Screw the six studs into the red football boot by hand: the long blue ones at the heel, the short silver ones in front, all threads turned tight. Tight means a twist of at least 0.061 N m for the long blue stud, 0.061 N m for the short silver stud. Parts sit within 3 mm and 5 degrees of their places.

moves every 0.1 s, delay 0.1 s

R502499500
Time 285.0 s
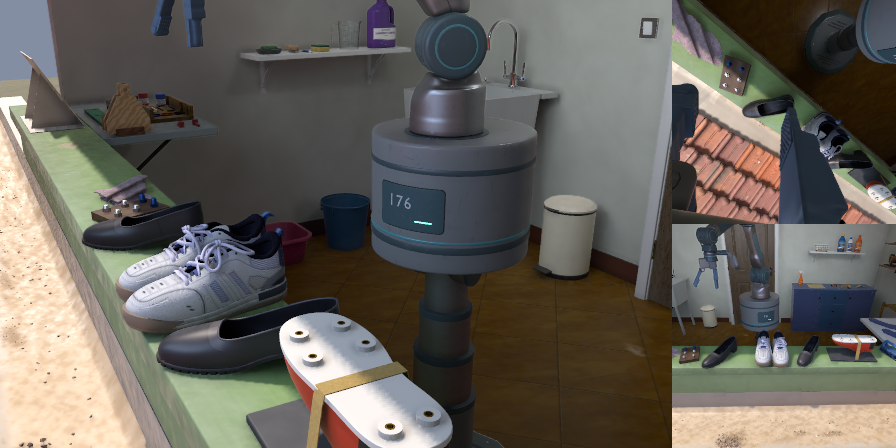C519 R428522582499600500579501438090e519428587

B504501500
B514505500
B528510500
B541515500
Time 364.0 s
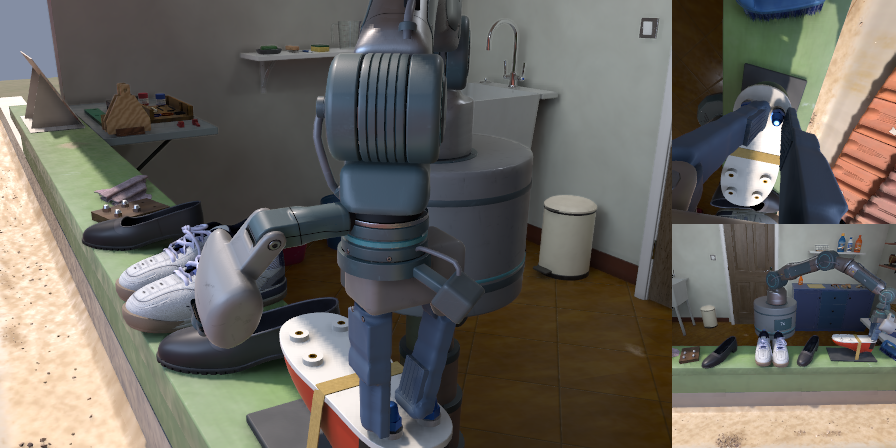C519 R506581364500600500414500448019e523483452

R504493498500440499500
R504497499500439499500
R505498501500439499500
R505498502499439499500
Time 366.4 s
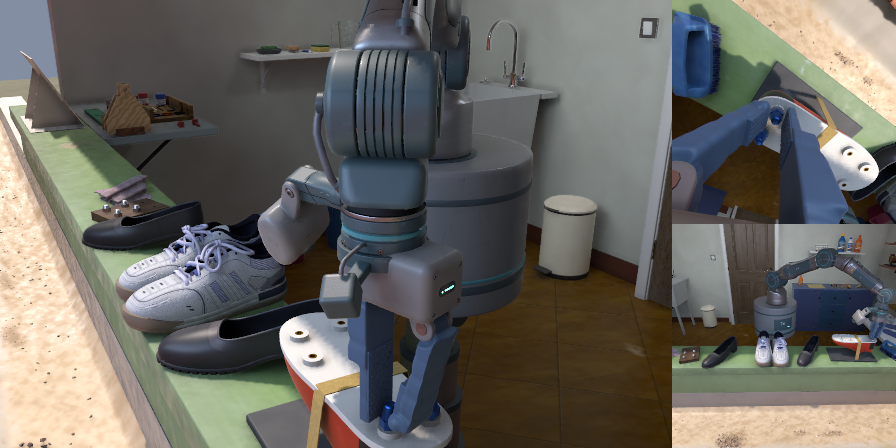C519 R506582367500600501424500565019e523481453

hold
hold
hold
hold
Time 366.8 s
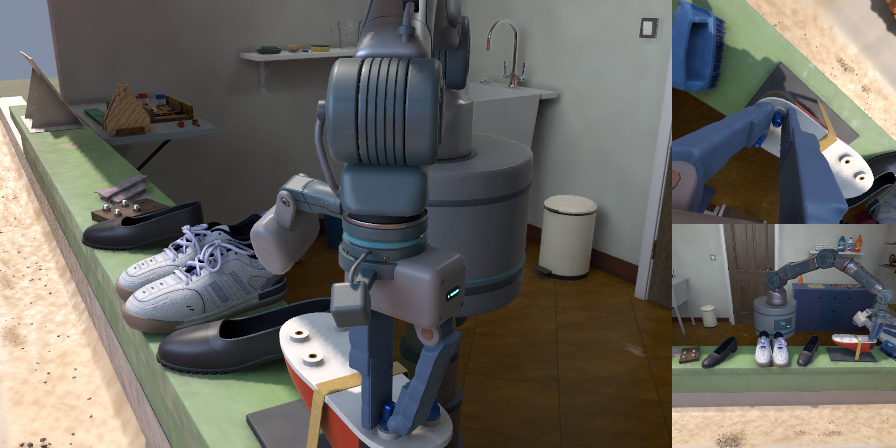C519 R506583366500600500423500564014e523481453

R500499502
R500499502500500500496
hold
hold
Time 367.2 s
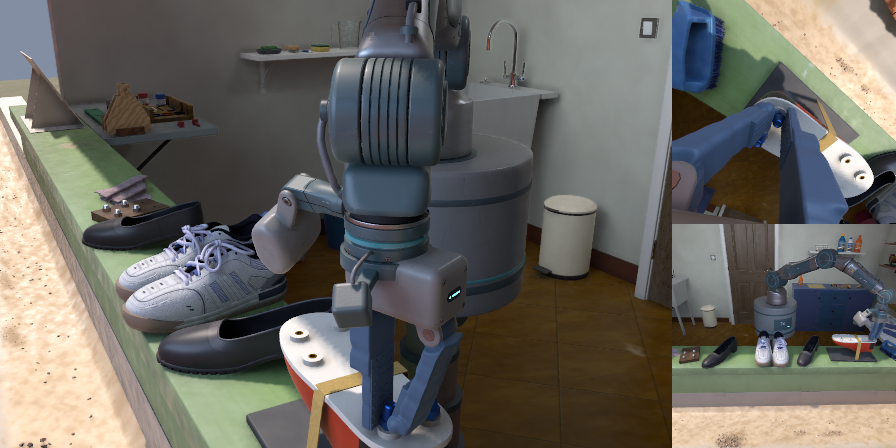C519 R506583366499600501423499564013e523481453

R501499502499512499500
R501499503499527500500
R502499503499542500500
R503499503500553500500
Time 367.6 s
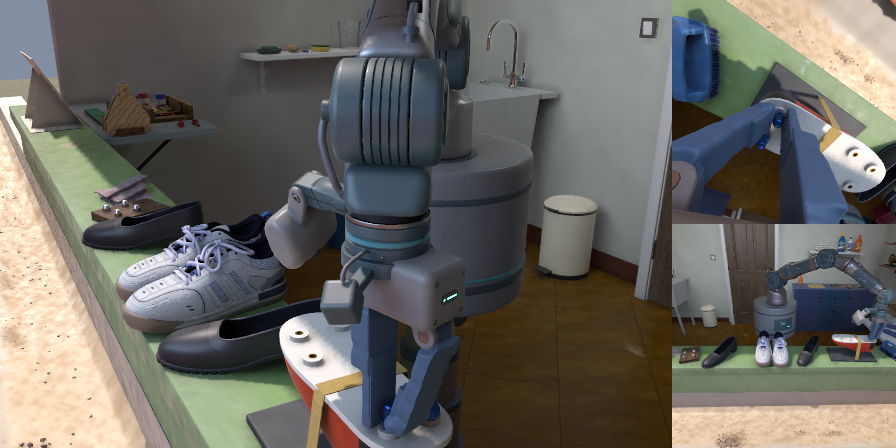C519 R507583367499600500442499582013e523481453

R503499503499558500500
R504499502499559500500
R504499501499559500500
R503499500500559500500
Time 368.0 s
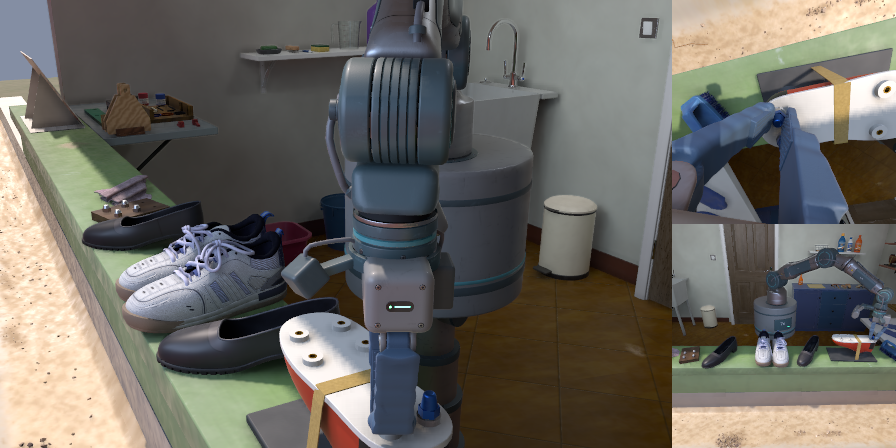C519 R508583367500600500523500597013e524480453

R503499500499559500500
R502499499499560501500
R502499498499560501500
R501499498499559501500
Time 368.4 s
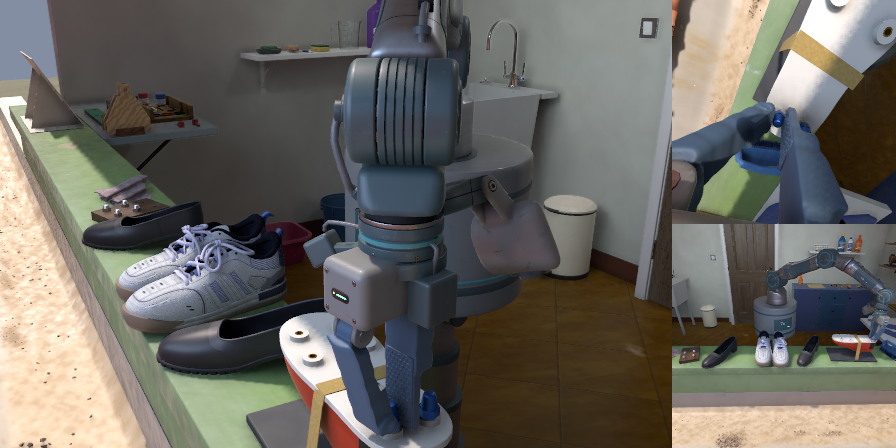C519 R509583366500600501589499545013e524482452

R500499498499559501500
R499499498500559501500
R498499498500559501500
R498499498500559502500
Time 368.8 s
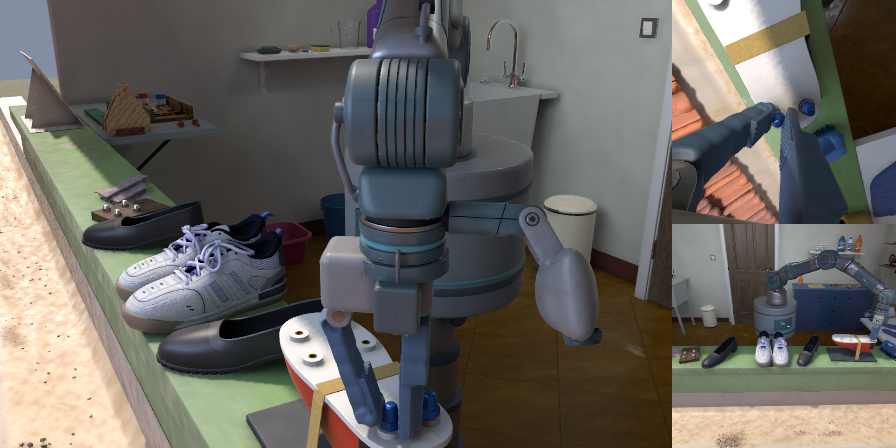C519 R510583365501600500596499471013e524483452

R497499499500560502500
R496499500500560502500
R496499501500559502500
R496499501500559502500
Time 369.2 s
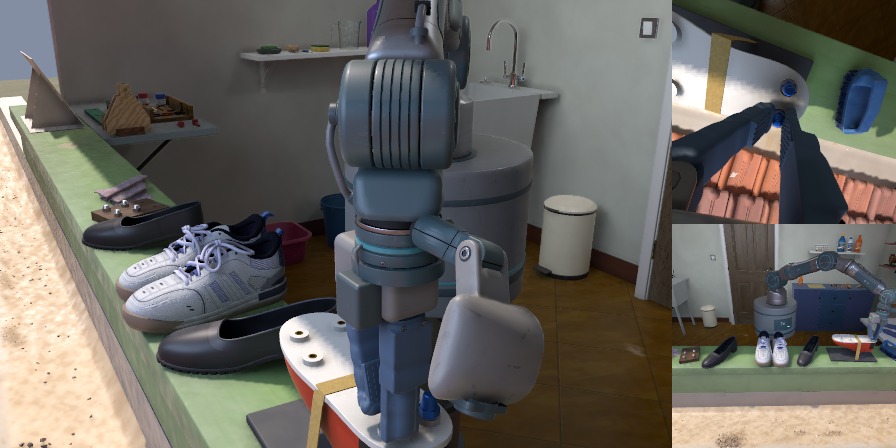C519 R509583363501600500539500408013e524484451

R496499502500559501500
R496499503501559501500
R496499504501559501500
R497499505501558501500
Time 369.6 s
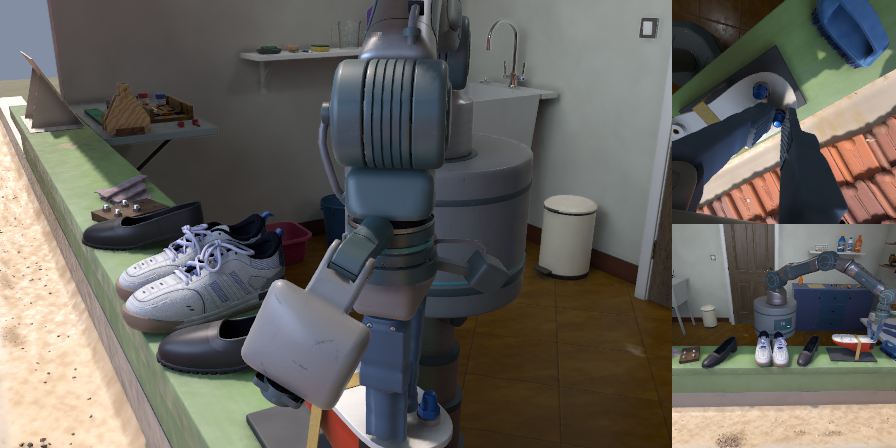C519 R507583364500600500446500416013e523484452

R498499504501548501500
R499499504501534500510
R499499503501518500506
hold
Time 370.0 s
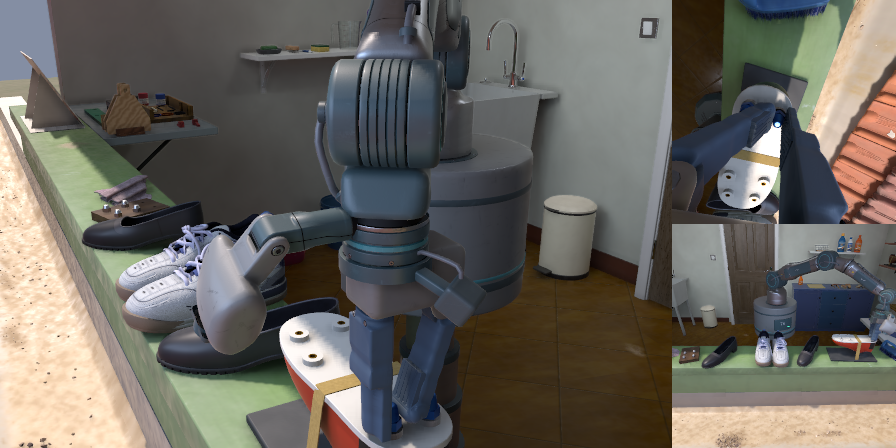C519 R506583364500600500408500460016e523483452

R501499502500501500500
R501498502500498500500
R500494501500491500500
R499490499500481500500
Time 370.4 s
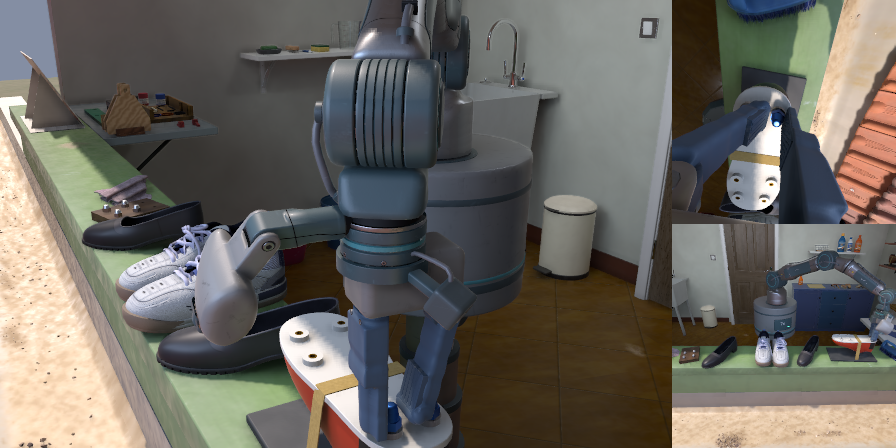C519 R506583365500600500406500465019e522483452

R500488499500464500500
R502489498500448499500
R504493498500441499500
R505497499500439499500
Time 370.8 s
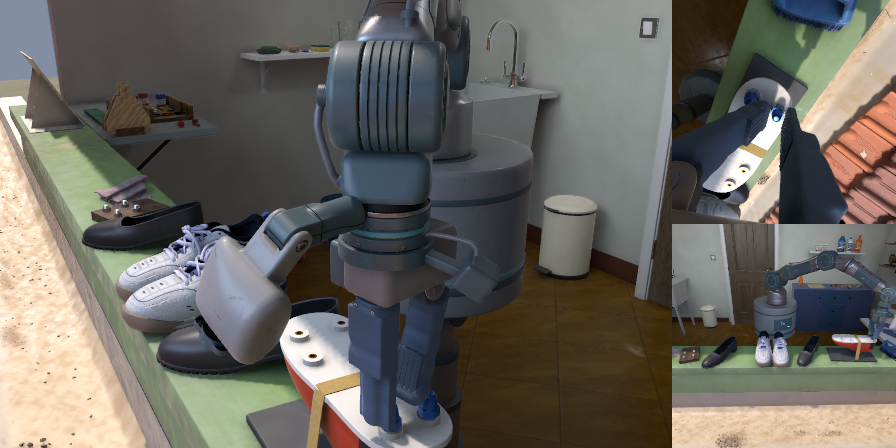C519 R506579363500600501434500425019e523483452

R505498501499439499500
R505498502499439499500
R505498503500439499500
R505499504500439499500
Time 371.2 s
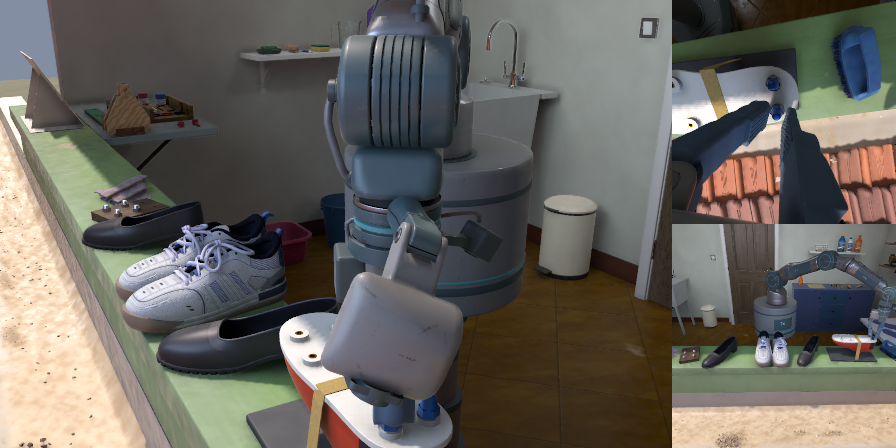C519 R508579363500600500517500402019e524483452

R504499505500439499500
R503498506500440499500
R502498507500440499500
R501499508500439499500
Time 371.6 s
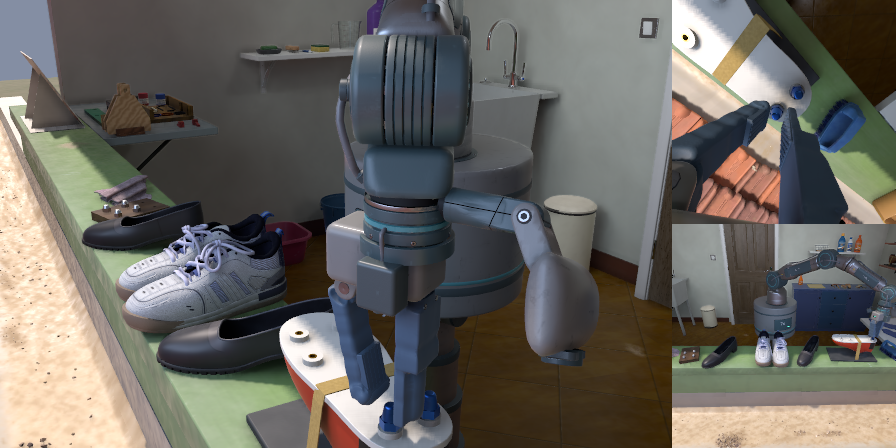C519 R510579364500600500588500452019e525481452

R499498507500439499500
R498498507500439499500
R498498506500439499500
R497499506500439500500
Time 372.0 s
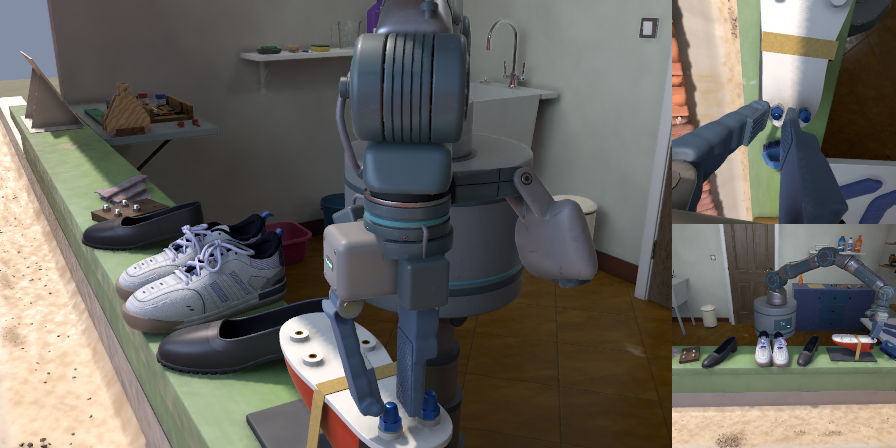C519 R510579366500600500592500538019e525479454

R496498505500440500500
R495498504500440500500
R495498503500439499500
R495499502500439500500
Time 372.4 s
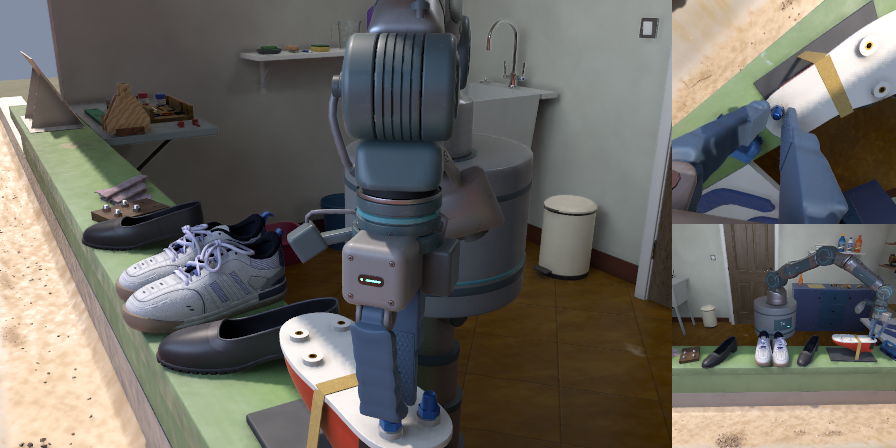C519 R508579368500600500518500598019e524477454

R495501501500439500500
R495503500500442500500
R496507500500455500500
R498509500500470500500
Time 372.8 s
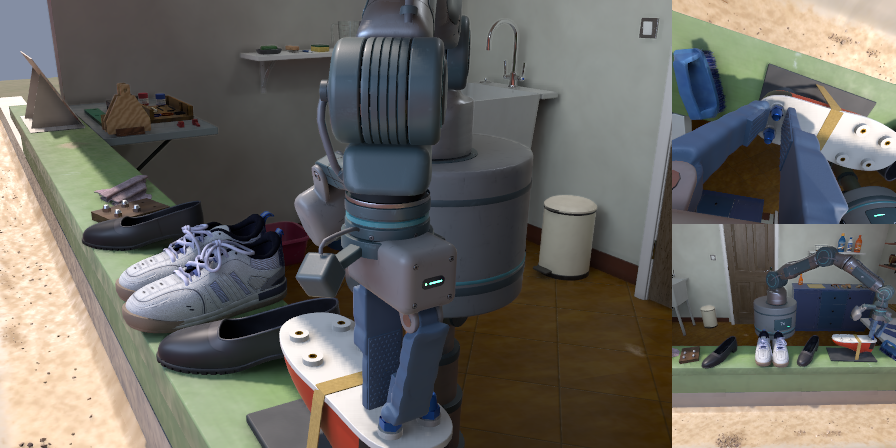C519 R506580367500600500444500583019e523479454

R500507500500485500500
R501502500500495500491
hold
R501499501
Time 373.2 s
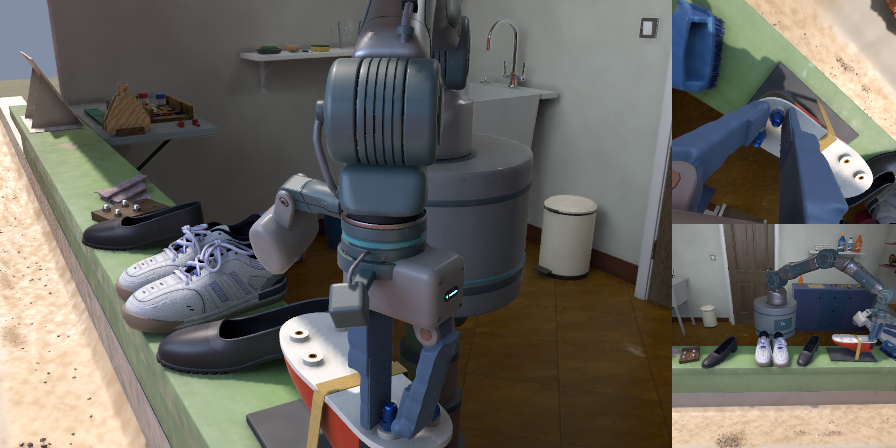C519 R506583367500600500423500564019e523481453

hold
R500499502499500500495
hold
hold
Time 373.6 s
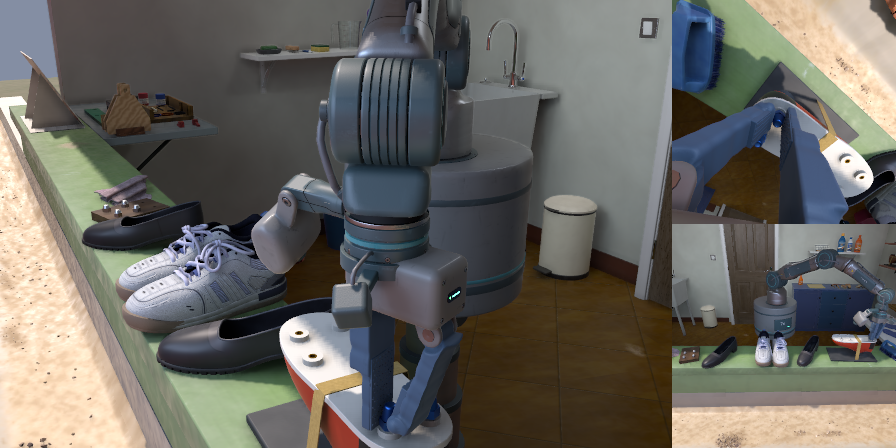C519 R506583366499600500423499564013e523481453

hold
R501499502499512499500
R501499503499525499500
R502499503499538500500
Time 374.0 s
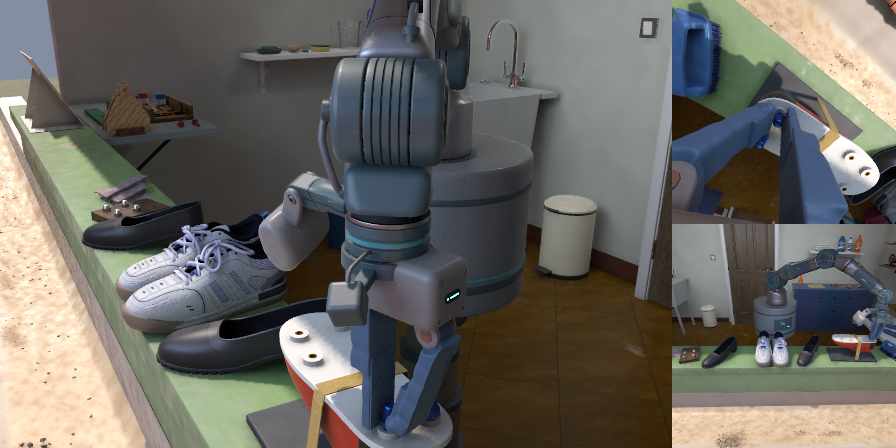C519 R507583367500600500435499576013e523481453

R503499503500548500500
R503499503499554500500
R504499502499555500500
R504499502499555500500
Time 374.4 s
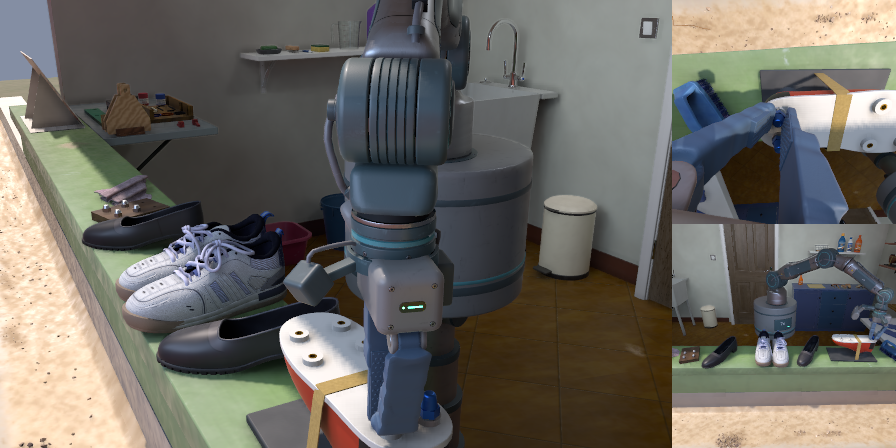C519 R508583367499600500494500600013e523481453

R504499501499554500500
R503499500499554501500
R503499500499555501500
R502499499499555501500
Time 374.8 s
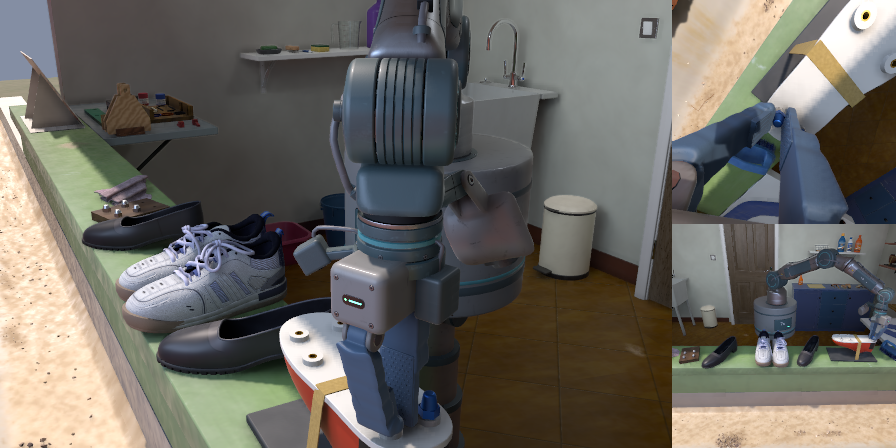C519 R509583366500600501575499566013e524481453

R502499499499555501500
R501499498499555501500
R500499498499555501500
R500499498499555502500
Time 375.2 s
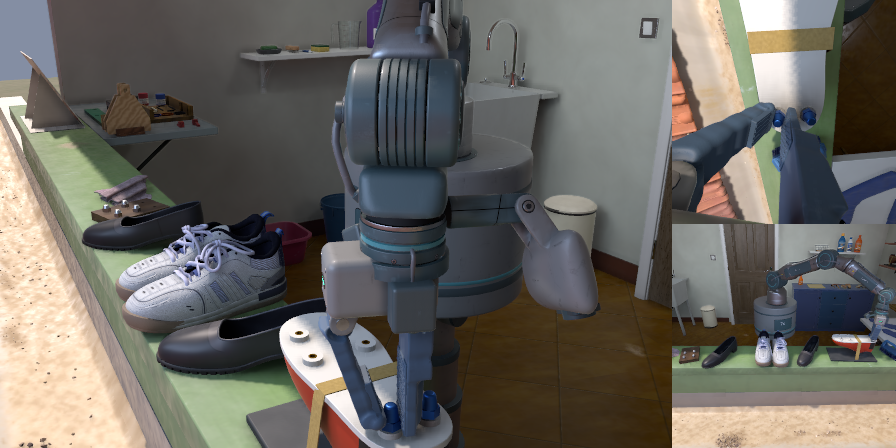C519 R510583365501600501600499502013e524482452

R499499498500554502500
R498499499500554502500
R497499499500555501500
R497499500500555502500
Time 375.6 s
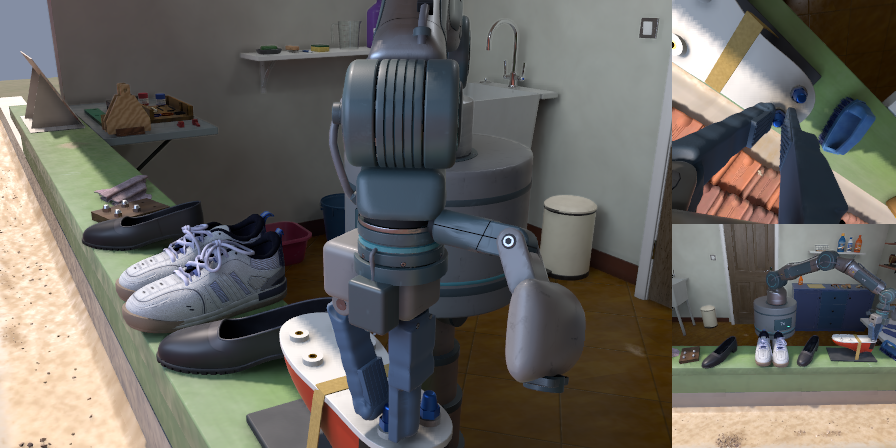C519 R509583364501600500563499422013e524484451

R497499500500553502500
R497499501501547502500
R497499501501540501500
R498499502501532501500
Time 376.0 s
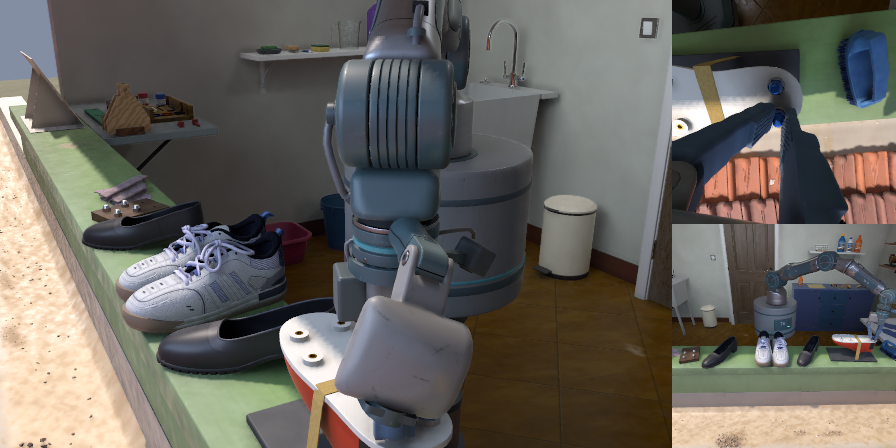C519 R508583363500600500505500400013e523484451

R498499502500525501500
R499499502501518501500
R499499502501513501500
R499499502501507500500
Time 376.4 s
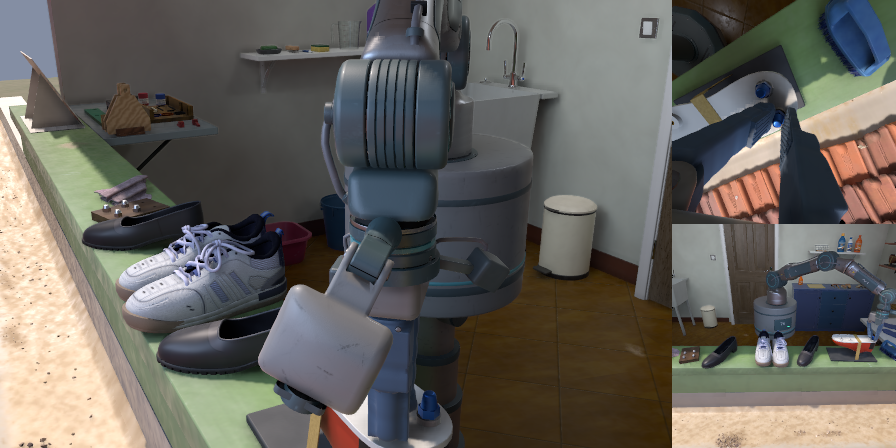C519 R507583363500600500473500404013e523484451

hold
hold
R500499502500501500510
R500499502500501500505
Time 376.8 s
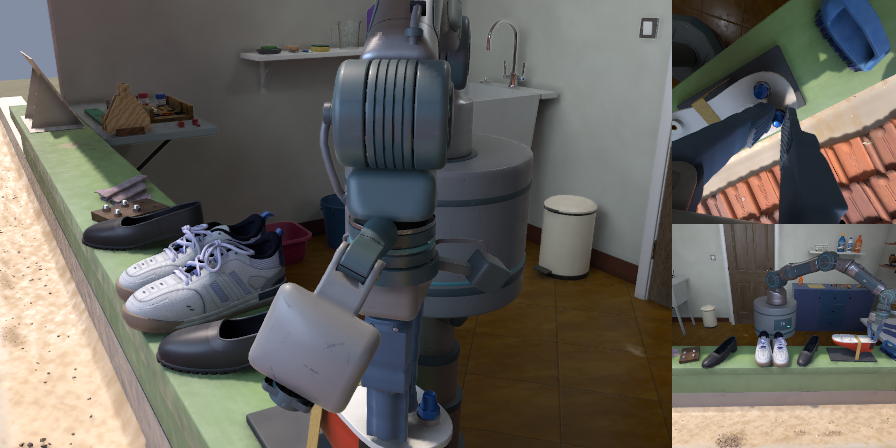C519 R507583363500600500469500405013e523485451

hold
hold
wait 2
R499497502
R499493501
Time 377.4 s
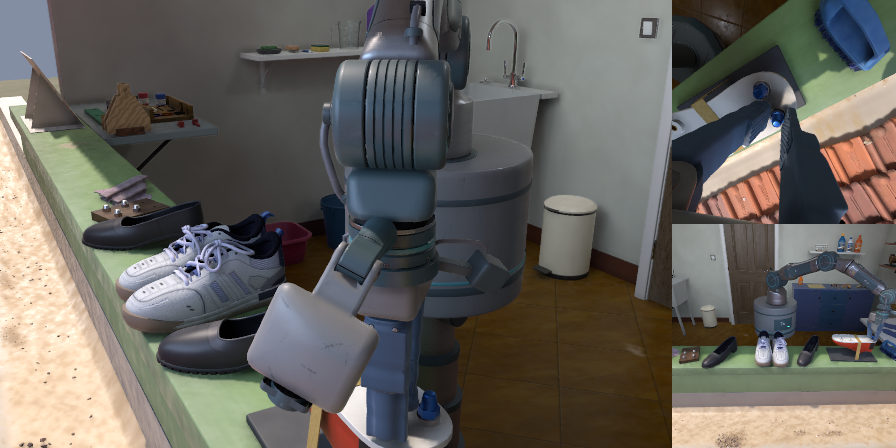C519 R507583363500600500468500405018e523484451

R499485500
R499478503
R493476515
R484476528500499500505
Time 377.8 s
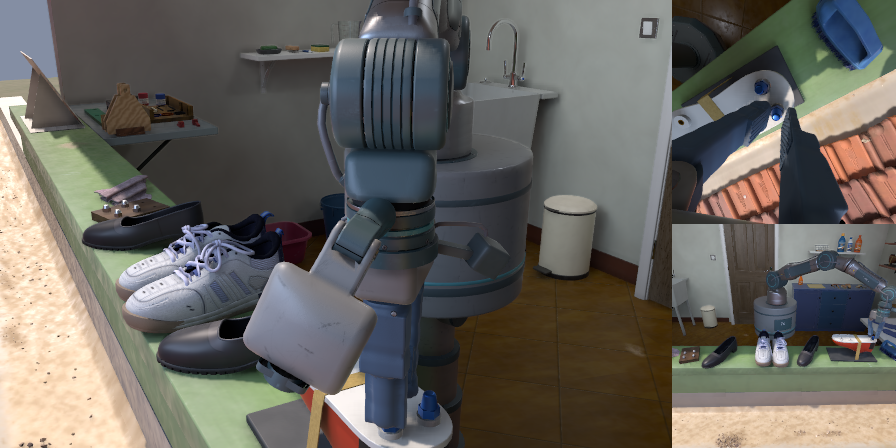C519 R507578363500600500468500405018e523482452

R475480543
R470485552
R468489557
R467491557501499500500
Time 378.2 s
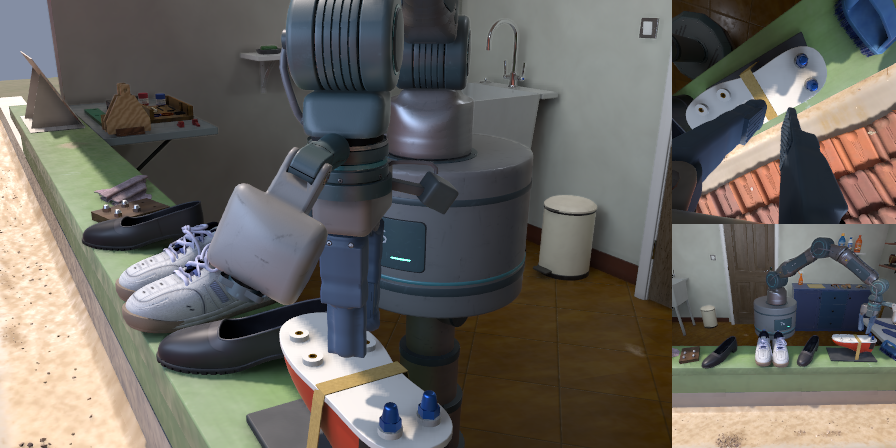C519 R498570379500600499469499405023e519465463

R467493557
R467494557
R467495558
R467496558501499500500
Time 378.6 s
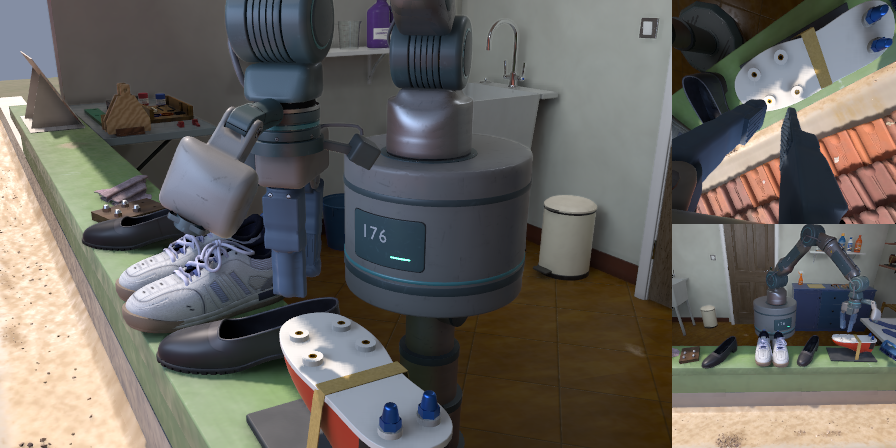C519 R484568402500600499470500405023e513451477

R467497558
R467498557
R467499557
R467499557500499500500
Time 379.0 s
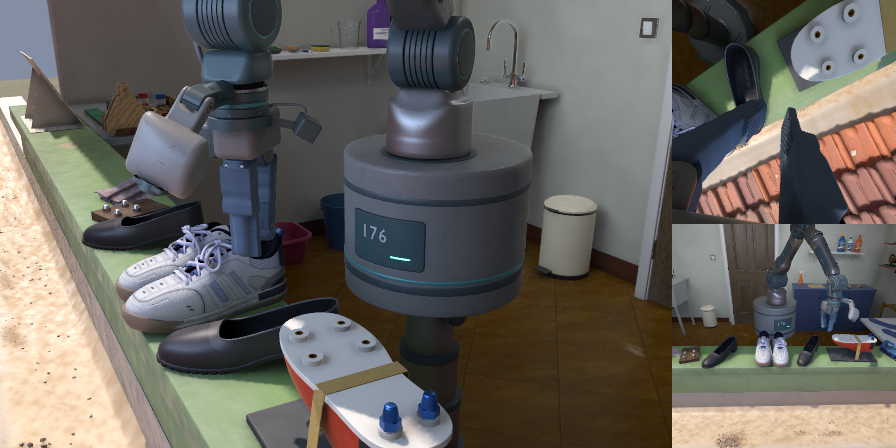C519 R470567427500600500471500404023e508443490

R467499557
R468500557
R468501557
R467501557501499501500
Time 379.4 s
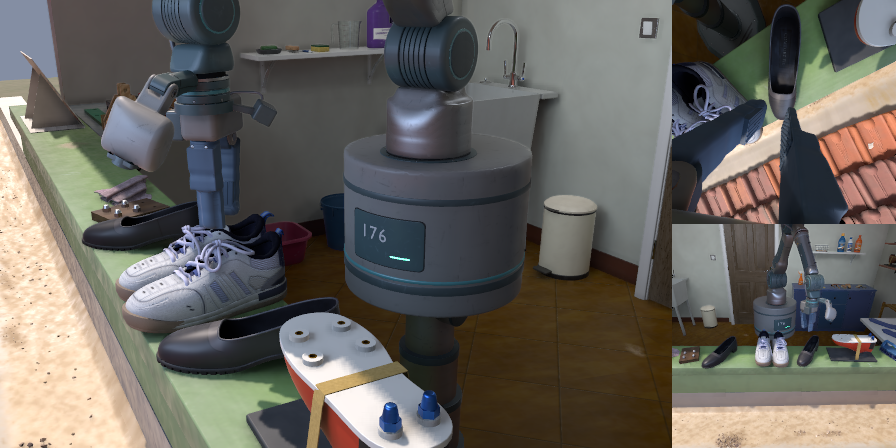C519 R456567451501600499472499404023e502438503

R467501556
R467502556501499500500
R467503556
R467503556
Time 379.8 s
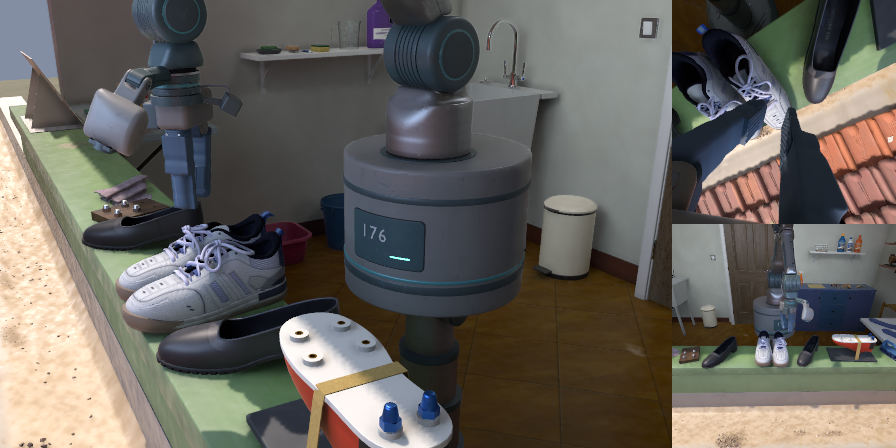C519 R441569477501600499473499404023e495436516

R468504556
R468504556501499501500
R467505556
R467505556
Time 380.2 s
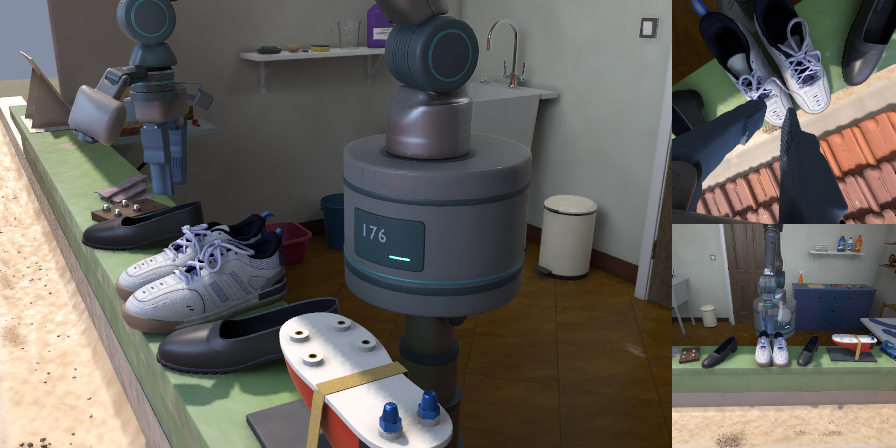C519 R429571498501600499474499404023e489437523

R467506556
R468507556
R467508556
R467508556
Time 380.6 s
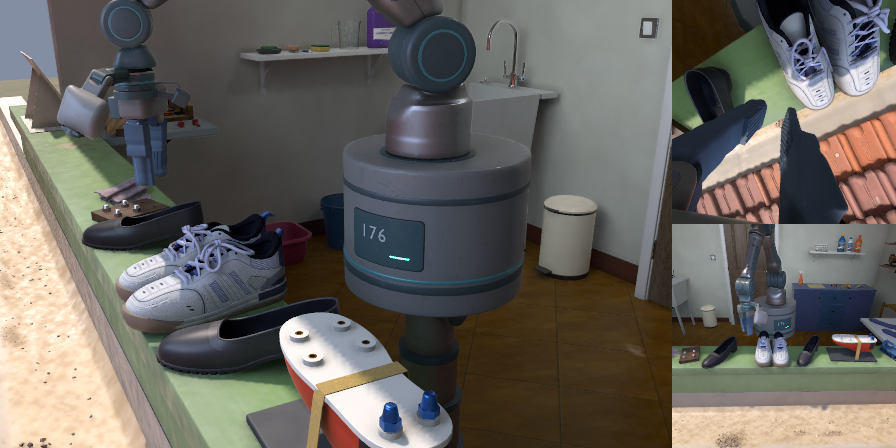C519 R415573522500600499474499403023e480441534

R467509556
R468510555
R467512555
R467513555
